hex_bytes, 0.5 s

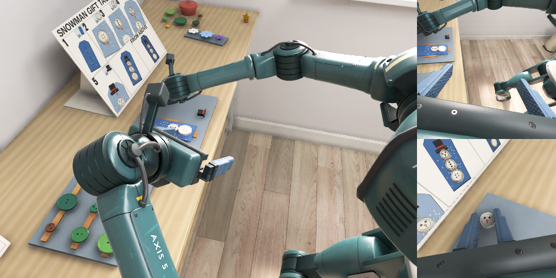R -133 659 907, -32 60 73, 91 -1 41, 25. L -9 411 408, 46 56 69, 83 1 -56, 110. Base. Camera 707, 2 69 72, 100 -3 0

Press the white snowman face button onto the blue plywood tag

6D675C61DB8F804548DFD800800800800800800000800800800
